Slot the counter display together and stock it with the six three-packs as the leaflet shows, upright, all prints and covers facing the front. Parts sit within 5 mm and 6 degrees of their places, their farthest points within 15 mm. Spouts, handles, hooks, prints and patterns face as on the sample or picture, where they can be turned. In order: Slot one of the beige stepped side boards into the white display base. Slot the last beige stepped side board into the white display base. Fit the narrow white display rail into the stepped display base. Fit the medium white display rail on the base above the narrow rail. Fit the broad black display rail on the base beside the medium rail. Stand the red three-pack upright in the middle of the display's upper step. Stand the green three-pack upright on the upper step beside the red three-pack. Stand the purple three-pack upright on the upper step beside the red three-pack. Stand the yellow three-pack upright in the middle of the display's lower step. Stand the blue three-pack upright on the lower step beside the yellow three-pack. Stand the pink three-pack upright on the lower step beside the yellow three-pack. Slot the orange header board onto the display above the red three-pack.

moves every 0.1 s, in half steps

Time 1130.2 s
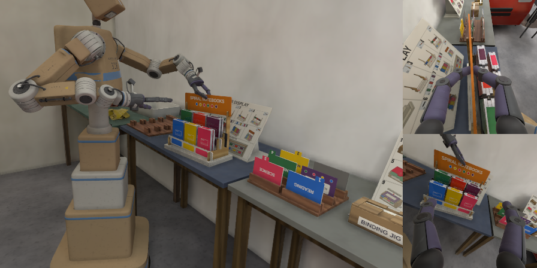C516 R460551547572520567569465437126t500426646i500574647e354540496 L512552618556558441428500431000t500511645i500498644e432525695

L501510497
L502512495
L504514494
L503518496
L501522497
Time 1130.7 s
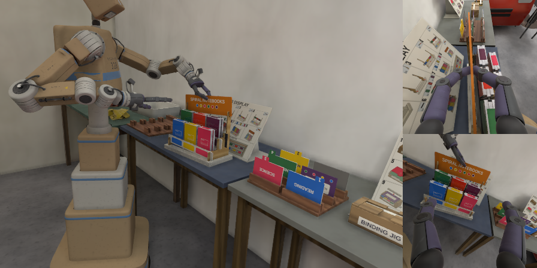C516 R459551547572520567569465437126t500426646i500574647e354540496 L513553618557557441428500431000t500511644i500497644e432525694

L501526497i500538469
L501530497
L499534498
L499538498
L504500498501500502500
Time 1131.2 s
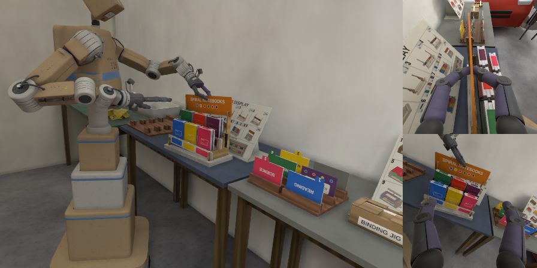C516 R459551547572520567569465437126t500426646i500574647e354540496 L513553617557556440428500431000t500510644i500497643e432526694

hold
hold
hold
hold
L501502497503500501500
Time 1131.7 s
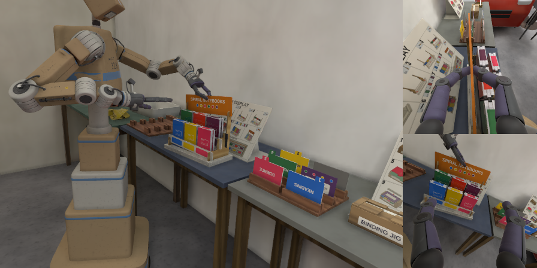C516 R460551547572520567569465437126t500426646i500574647e354540496 L513553618557556440428499431000t500511644i500497643e432526694

L501500497
L499498498
L499496498500498500500
L497494499
L498492501497498499500
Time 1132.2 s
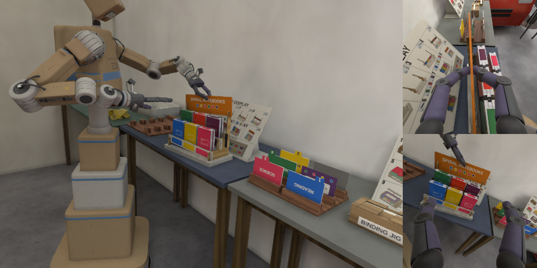C516 R460551547572520567569465437126t500426646i500574647e354540496 L513553618557557441428499430000t500511644i500497643e432525694

L499490503
L497488504
L498486505500498500500
hold
L497496504
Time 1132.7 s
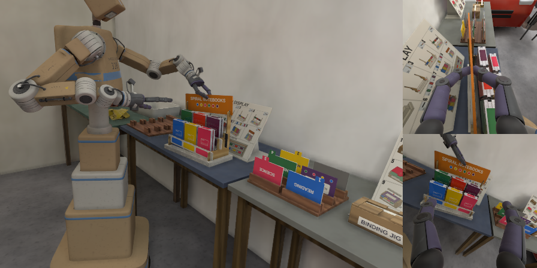C516 R460551547572520567569465437126t500426646i500574647e354540496 L513552618557557441429499430000t500511644i500497643e432525694

L496502502
L496504502
L496506502
L496506502
L496508502
